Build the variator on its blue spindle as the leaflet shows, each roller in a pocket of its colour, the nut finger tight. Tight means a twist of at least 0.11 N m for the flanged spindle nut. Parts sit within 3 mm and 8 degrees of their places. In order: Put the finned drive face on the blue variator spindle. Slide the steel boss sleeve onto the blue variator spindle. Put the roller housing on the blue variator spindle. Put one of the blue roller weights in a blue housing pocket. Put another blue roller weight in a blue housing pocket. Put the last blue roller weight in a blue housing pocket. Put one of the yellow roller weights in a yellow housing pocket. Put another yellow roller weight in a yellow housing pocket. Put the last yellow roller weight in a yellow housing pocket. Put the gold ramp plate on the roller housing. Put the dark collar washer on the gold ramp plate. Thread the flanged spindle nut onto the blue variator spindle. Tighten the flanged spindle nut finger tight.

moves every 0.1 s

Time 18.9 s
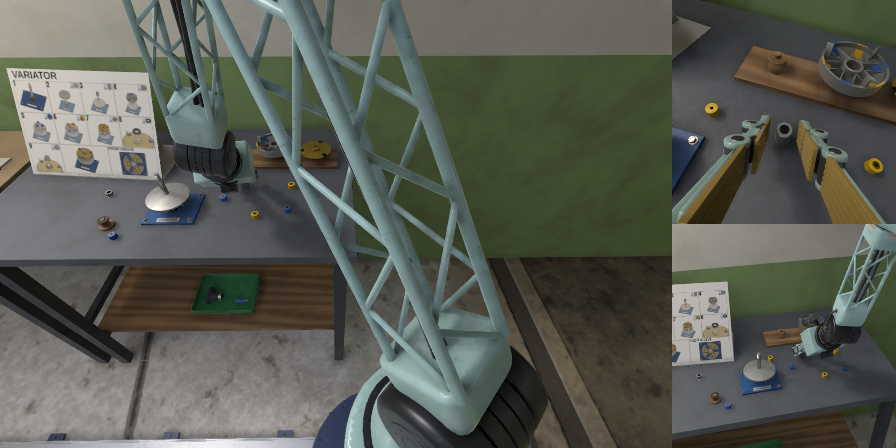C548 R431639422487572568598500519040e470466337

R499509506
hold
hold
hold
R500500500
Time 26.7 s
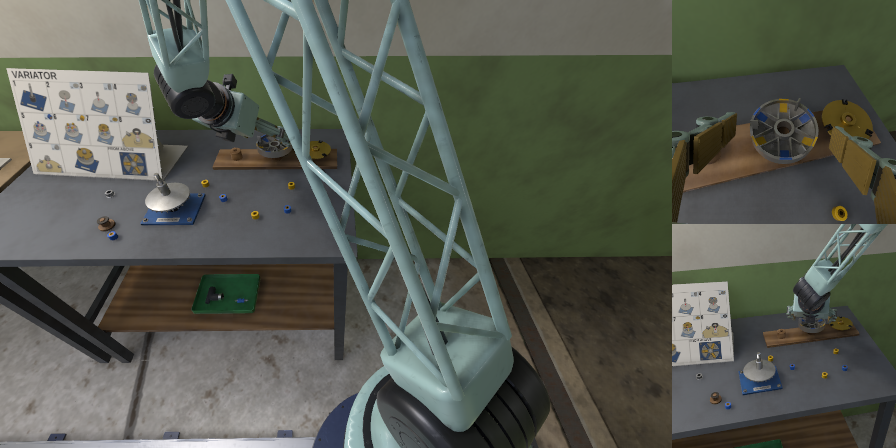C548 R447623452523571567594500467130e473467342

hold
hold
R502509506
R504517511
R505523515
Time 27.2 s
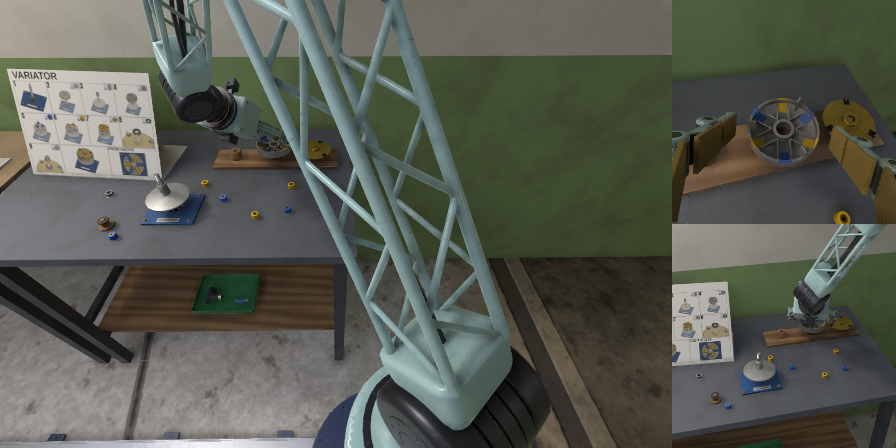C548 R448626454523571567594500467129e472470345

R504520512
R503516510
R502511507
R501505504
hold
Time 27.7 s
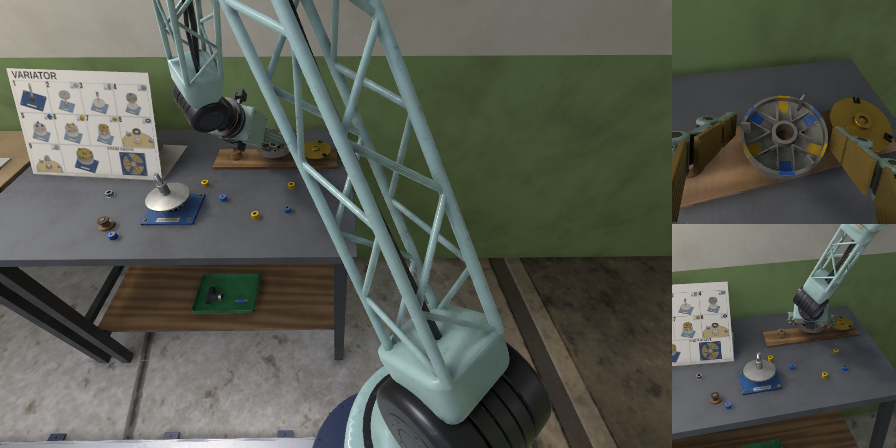C548 R450634459524571567594500467130e470475352

hold
R500500501500500500469
hold
hold
hold
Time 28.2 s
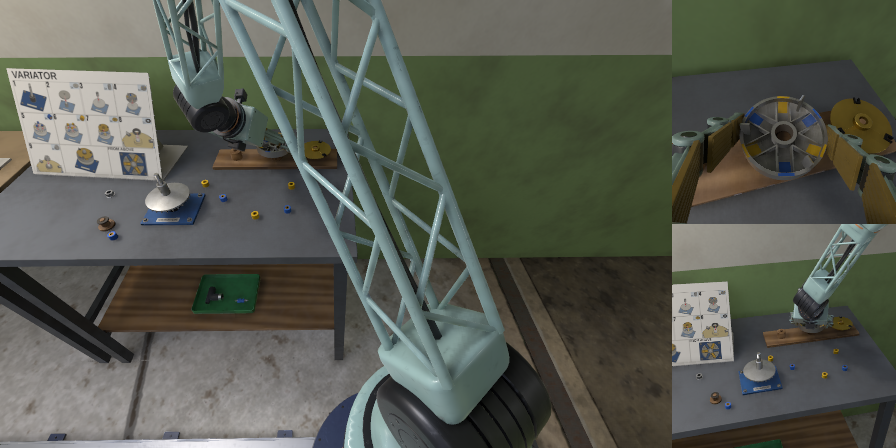C548 R450634459523571567594500467111e470475352

hold
hold
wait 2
R499489499
R497478497
R490468490500501500500
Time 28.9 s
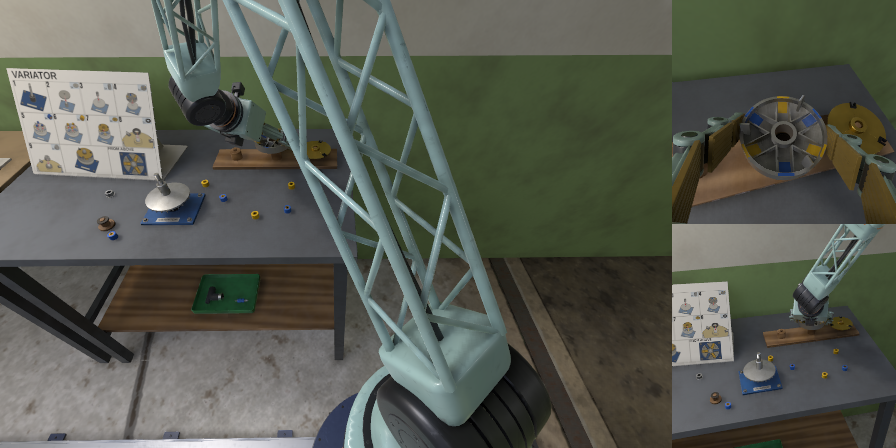C548 R449628458523571567594500467110e471473350

R481467483500502500500
R470471473501504500500
R463478466501505499500
R458485463500506499500
R457488461500507499500
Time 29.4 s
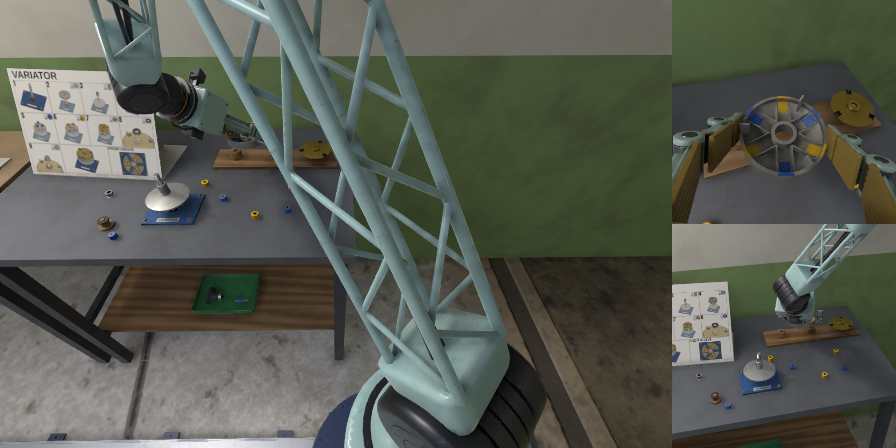C548 R432616442529570565591500460110e466467336

R457490460500507500500
R457491460500507500500
R456491461499507500500
R456492461499507500500
R456492461500506500500
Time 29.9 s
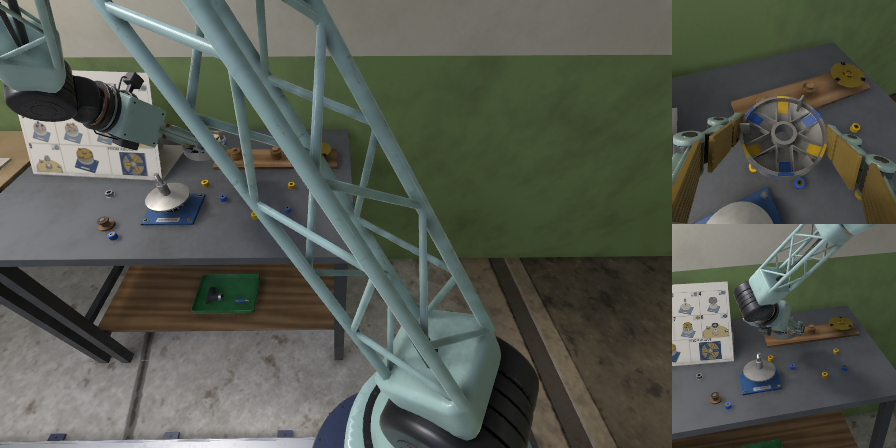C548 R410611422536570561586500448110e453470325

R457491461500506500500
R457491461500505500500
R459493463500505500500
R463496467500504500500
R469499472
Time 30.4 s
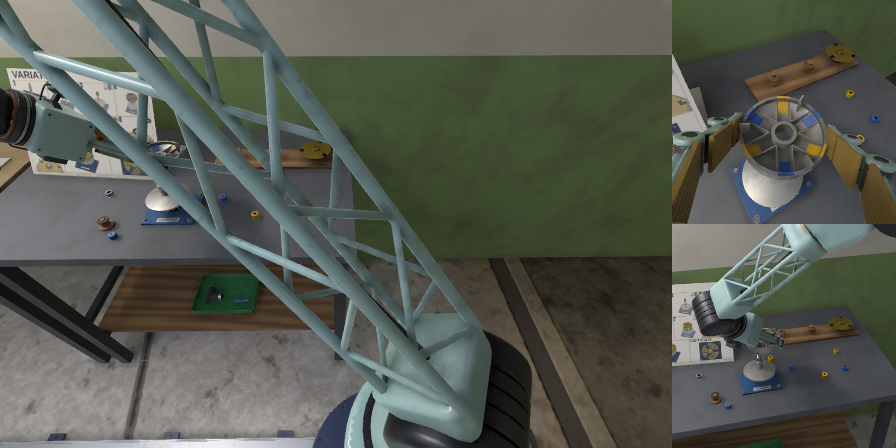C548 R389607403542570558581500441110e440476315

R478503480500501500500
R486508487500501500500
R493507494
hold
hold
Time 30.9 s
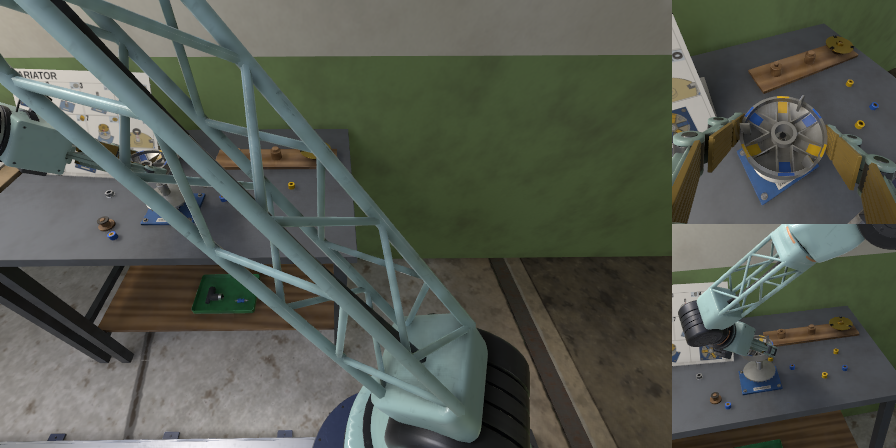C548 R384609398542570557580500440110e435479313

hold
R503506505
R506512509
R506519508
R502519502
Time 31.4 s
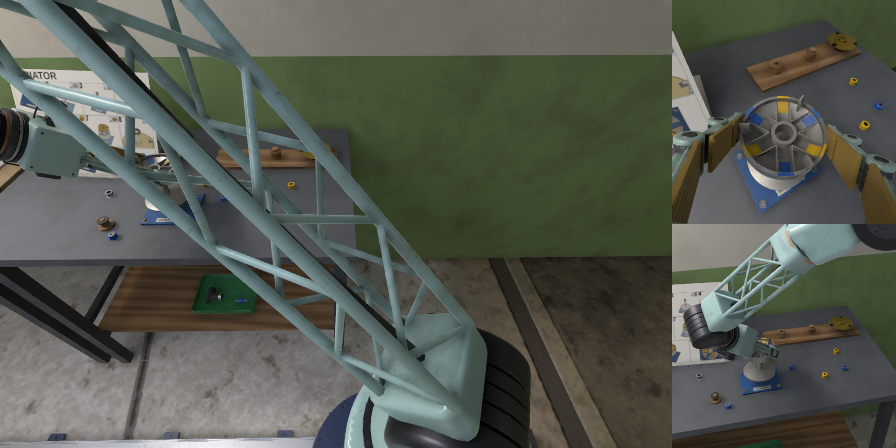C548 R386615401542570557580500440110e434481315

R500516499
R500512499
R500508499
R500506500
R500507500
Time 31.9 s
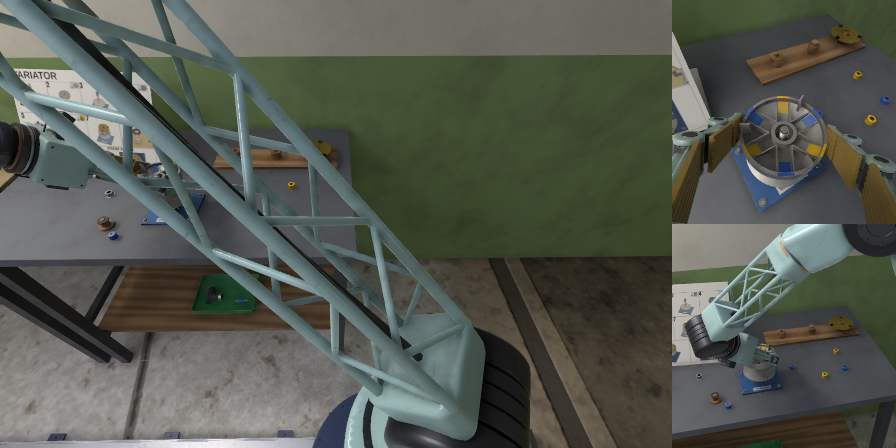C548 R386621400542570557580500440110e431483316

R500510500
R500514500
R500515500
R499513500
R500509499
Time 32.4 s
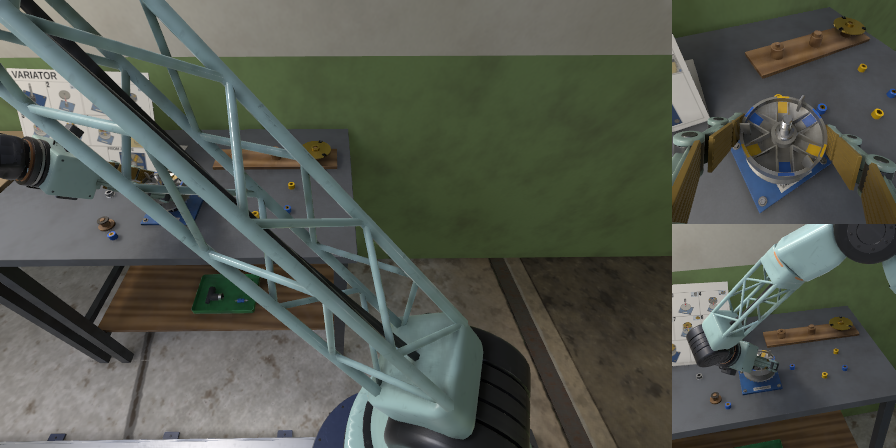C548 R386628400542570557580500440110e428487318

R500504499
R500501500
hold
hold
R500500500
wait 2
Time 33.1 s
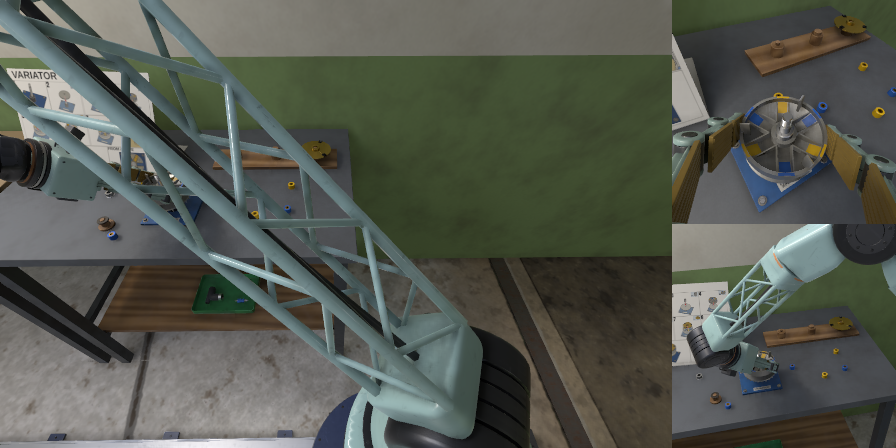C548 R386628400542570557580500440110e428487318

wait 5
R500500500500500500515
hold
hold
hold
R500498500
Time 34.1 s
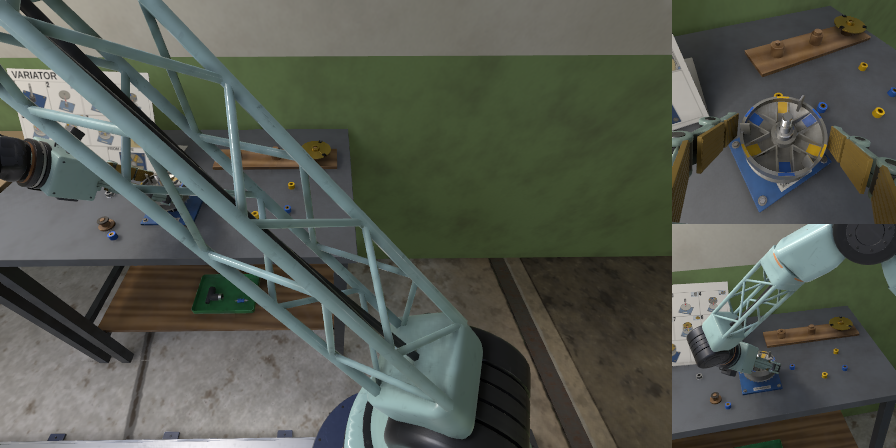C548 R386628400542570557580500440125e428487318

R499490498
R497480496
R496470493498498501500
R498464493496496502500
R507458493493492503500
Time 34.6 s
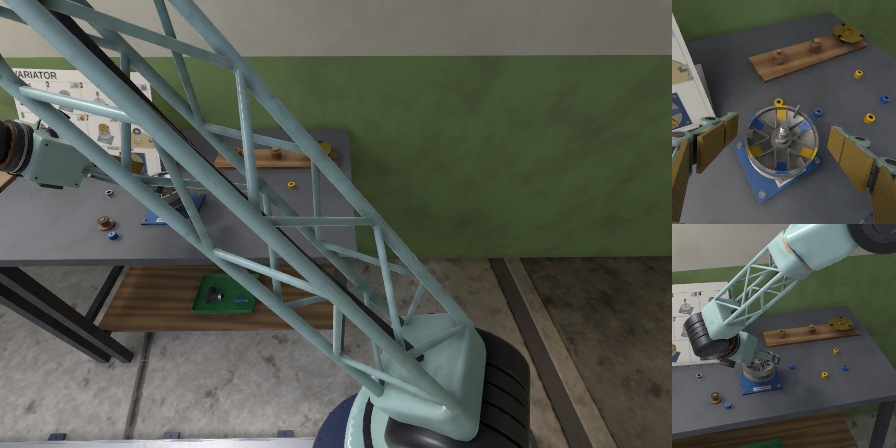C548 R384617398540572557582500443125e434480314

R516460494491489504500
R529471498489488505500
R537488502488487505500
R541501505487487505500
R541508505487487505500
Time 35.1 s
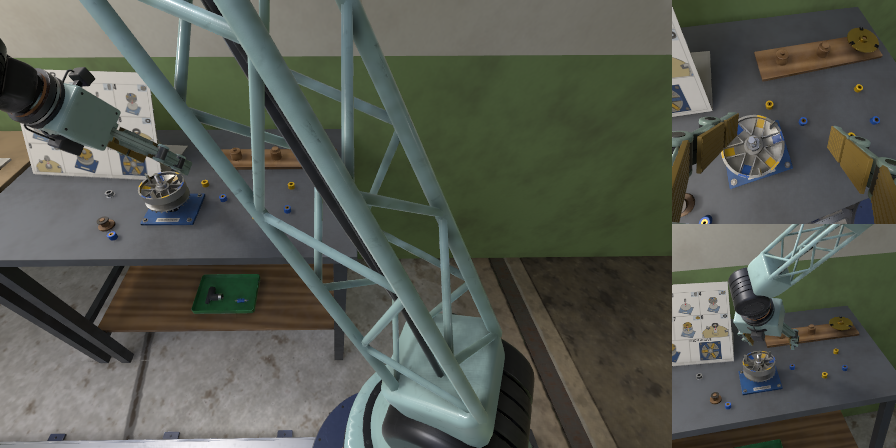C548 R399606397521584550593498464125e461460311

R539514507488488505500
R537519507489489504500
R528523506491491504500
R519525505493494503500
R510523504495497501500
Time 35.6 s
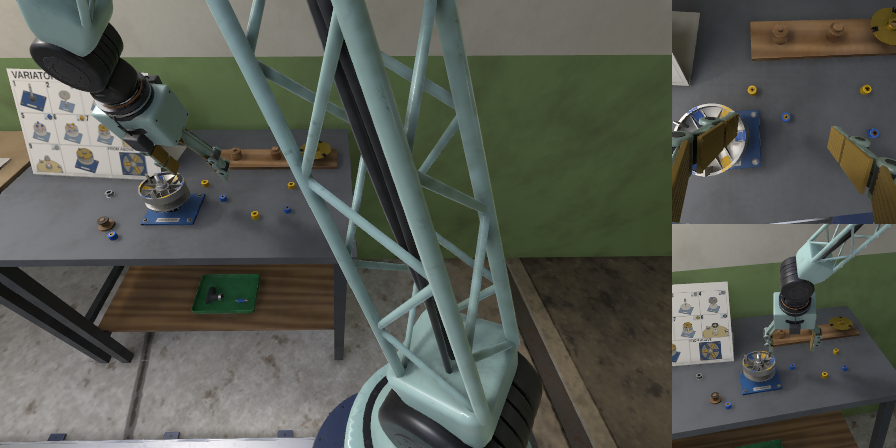C548 R416616401507592538598500482125e476455317

R504518502497498500500
R500510501
R500503500
hold
hold
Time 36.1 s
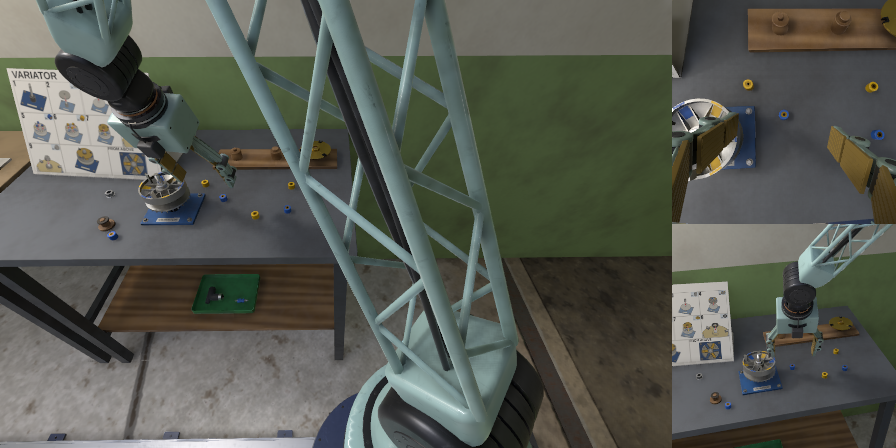C548 R417621401506593535599500484125e475457320

R500509502500500500460
R501518504500500500460
R501526505500500500460
R503530504
R508539506499500496460
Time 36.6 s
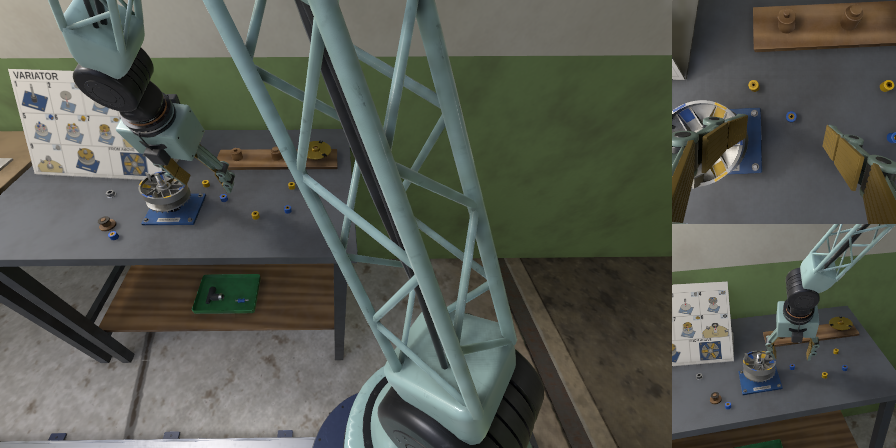C547 R414626403500593537599507484108e473458323

R511545507498500493460
R512543507499500492460
R502525505500500494460
R500514503500500496468
R500512503
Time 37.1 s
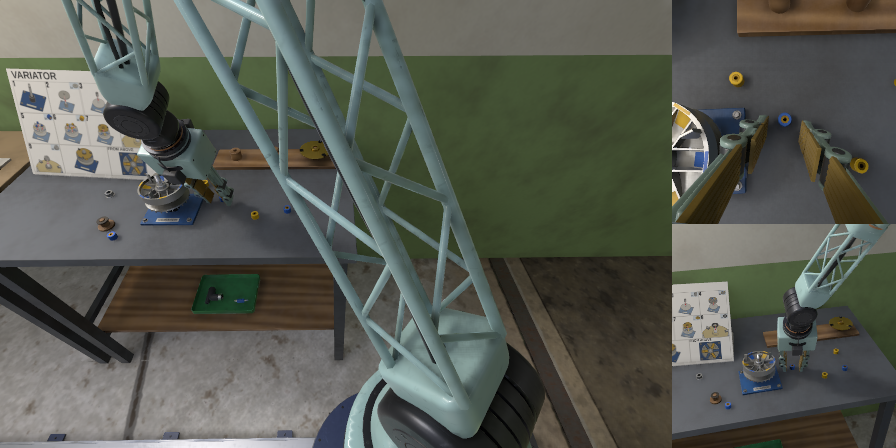C548 R417642406505594535599501484039e465466332

R501506501
hold
hold
R500501500501500500490
R500501500501500500490
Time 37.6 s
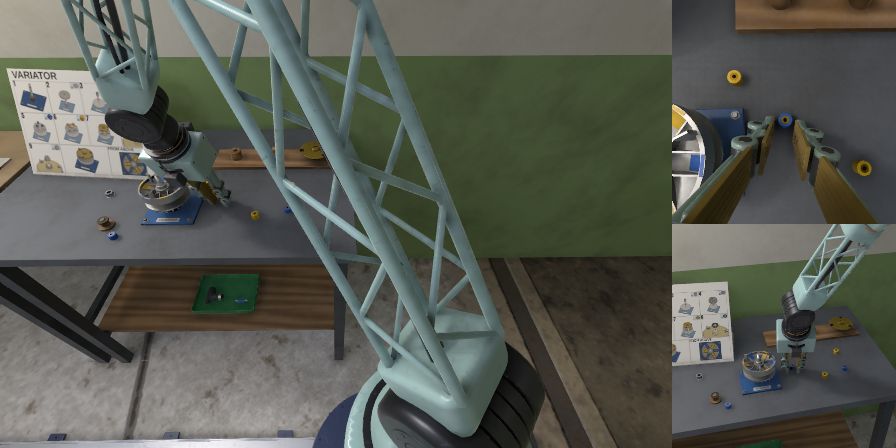C548 R417644406506593535599500484022e463468333

R500501500500500500492
hold
hold
hold
hold
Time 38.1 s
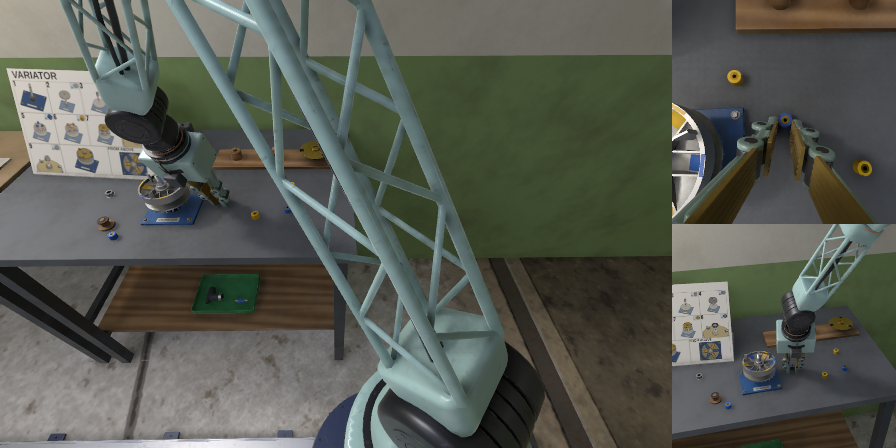C548 R417644406506593535599500484018e463468333

hold
R500490500
R500478500500501501500
R500466500498506502500
R498462502495511504500
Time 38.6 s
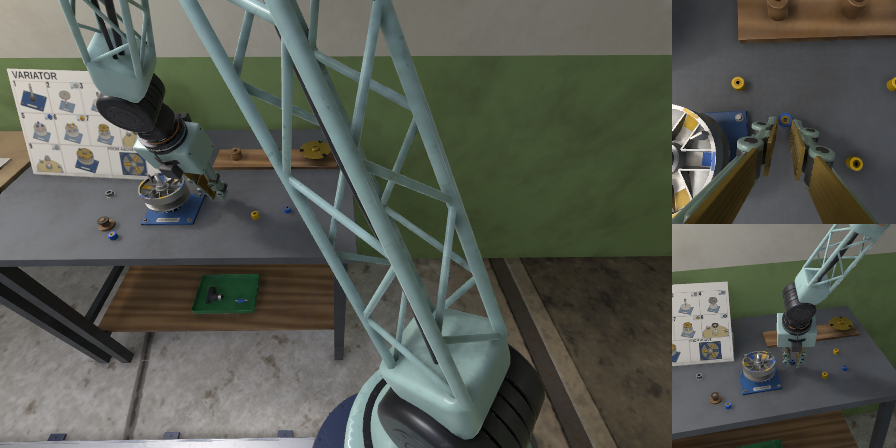C548 R417636406505594535598502481018e468464329

R495465502490514505500
R492470502487514507500
R490474502486514508500
R488475502485513511500
R485478503483513513500
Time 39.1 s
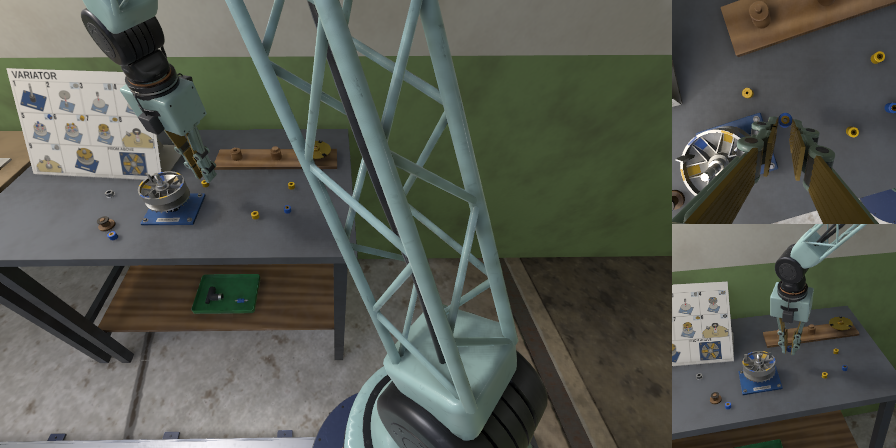C548 R414620407500599515590506456018e477460330

R483480505480512515500
R480482505479511518500
R478484506478511521500
R476487506478510523500
R473488507478509525500
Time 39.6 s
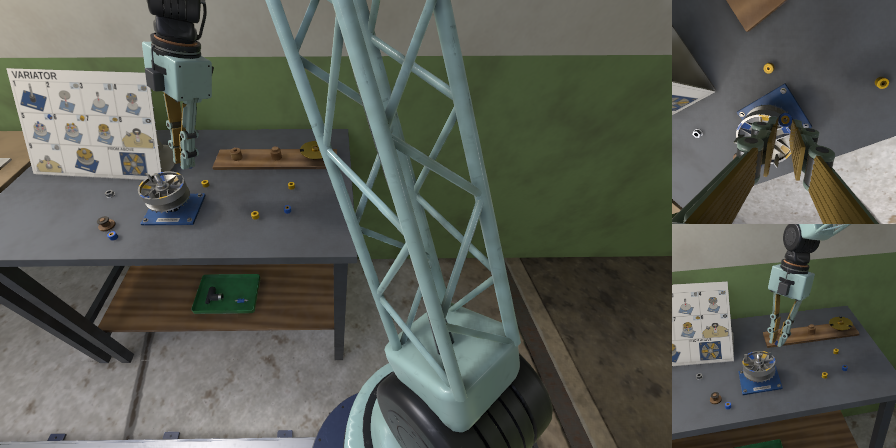C548 R403610409472594483576511436018e483464344

R470490508479509527500
R468494509480509528500
R470504507482508526500
R474514505484507522500
R482519503489505515500
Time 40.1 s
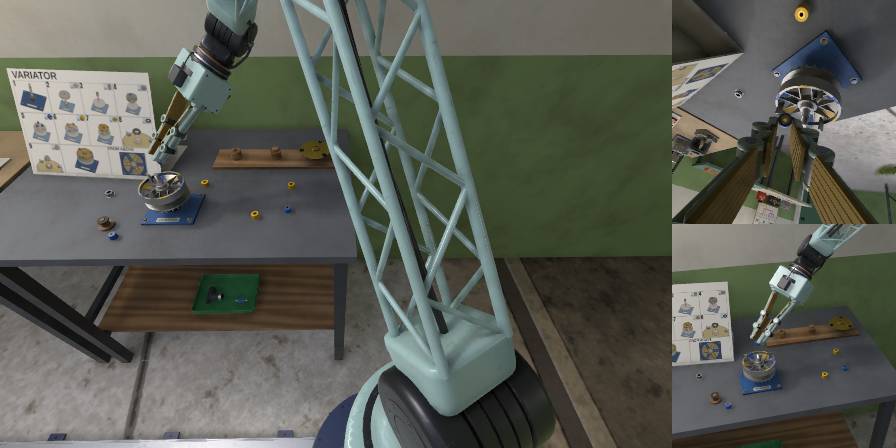C548 R388610412435567463561515422018e485477365

R491520501494503508500
R498514499
hold
hold
hold
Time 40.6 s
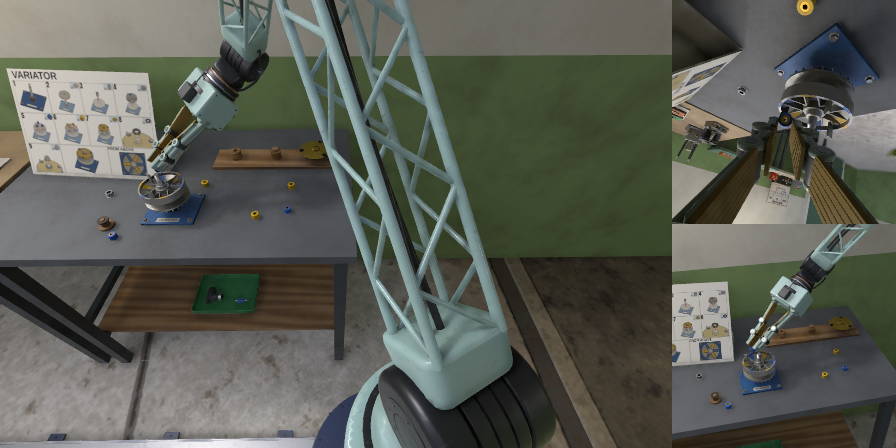C548 R386615412430560461557515420018e484482371

R498505499500503500500
R497509498500506500500
R497511498500506500500
R498510498501504499500
R498509498500502499500
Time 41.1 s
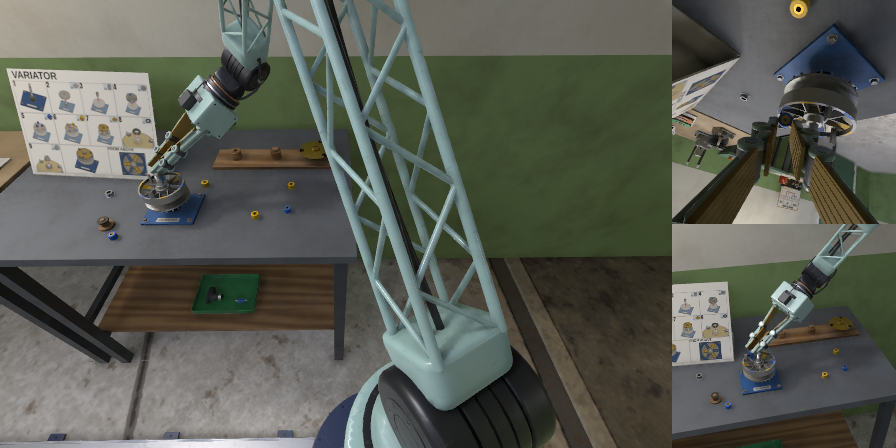C548 R385620411427560466552515416018e483482370

R498507498
R499504500
hold
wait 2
R500500500500500500510
R500500500500500500506
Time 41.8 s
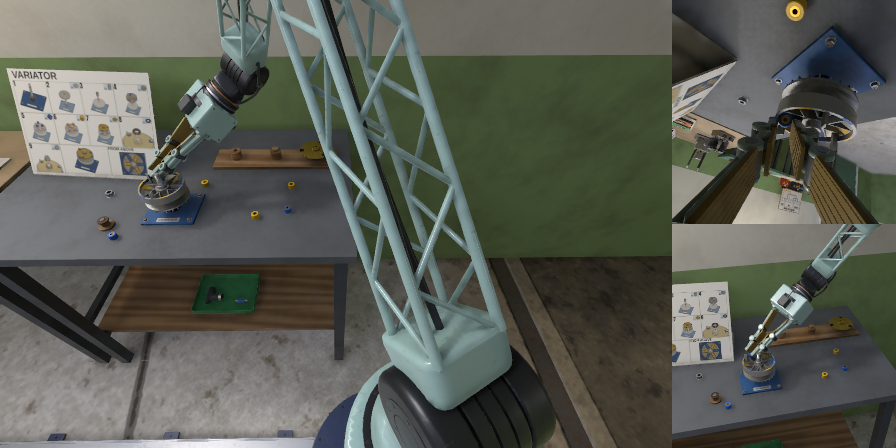C548 R384621411427560466551515415018e482482370

hold
hold
hold
hold
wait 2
R501489500
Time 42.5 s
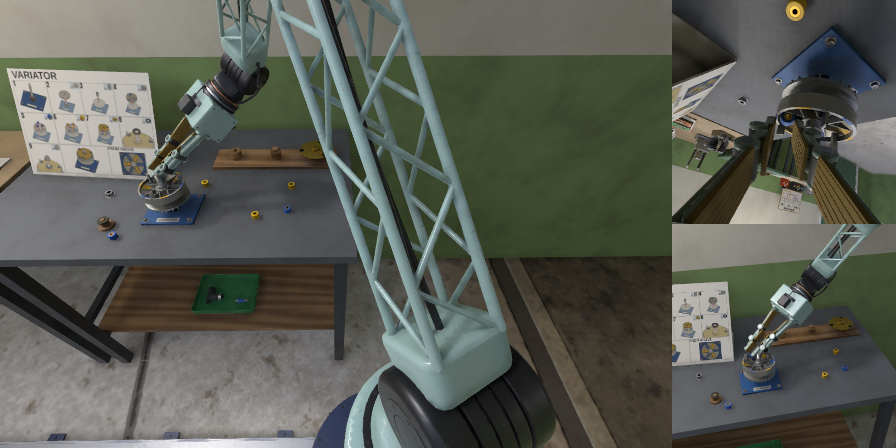C548 R384621411427560466551515415025e482482370

R502476501501500500500
R503463499504498497500
R500460494508495494500
R490464480513491488500
R481474467518488484500
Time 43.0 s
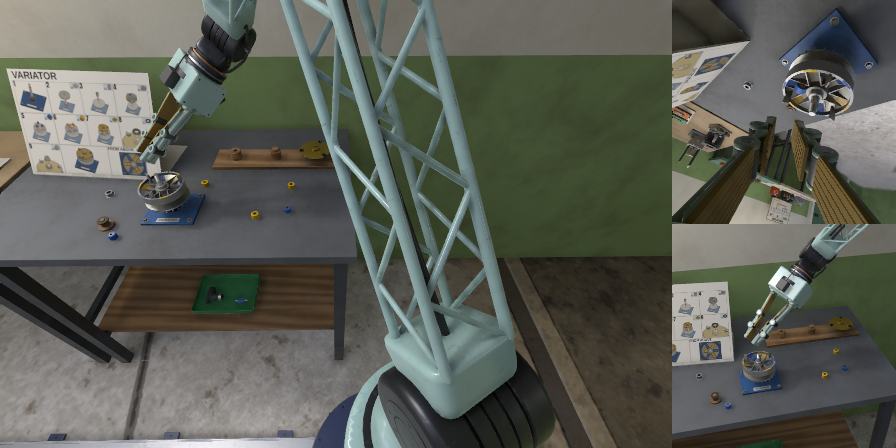C548 R384605408435569469558519421025e484471356

R475491463520487482500
R476505465521487482500
R476514468520488483500
R478513469520488483500
R479514471520488483500
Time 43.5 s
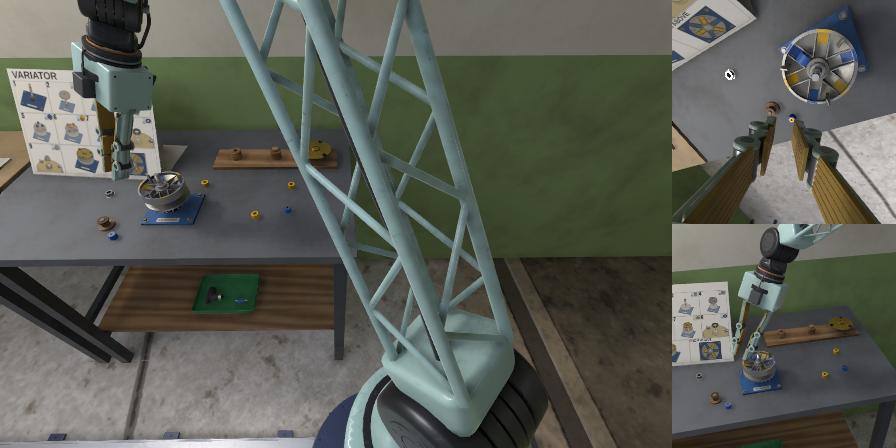C548 R372606390465592486580522444025e472463333

R479515472520488484500
R479515471520488484500
R479516470519489484500
R478520469519489484500
R477525470519489484500
